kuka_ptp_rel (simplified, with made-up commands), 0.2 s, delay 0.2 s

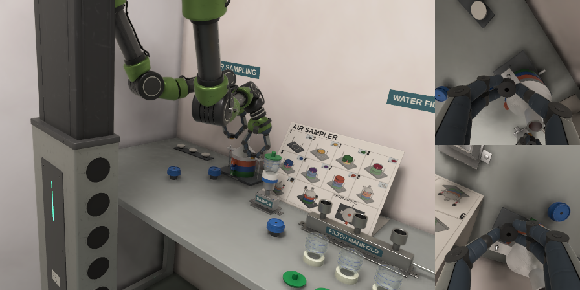R joints -23 17 78 -36 -89 -100, 567 -76 138, -3 6 -100, -53 85 7, 16, tips 0 -17 145, 12 16 146, -12 16 146. L joints -11 20 80 20 -68 146, 622 90 165, -4 4 -100, 74 -67 -6, 16, tips 0 18 145, 12 -15 146, -12 -15 146. Torso joints 825. Base. Camera -529 -871 582, 71 64 -30, 69 -72 9

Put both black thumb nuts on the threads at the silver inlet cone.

R: PTP_REL {A1 0.63, A2 0.78, A3 0.10, A4 2.55, A5 3.55, A6 -8.00}
R: GRIP(1.4)
L: GRIP(1.5)
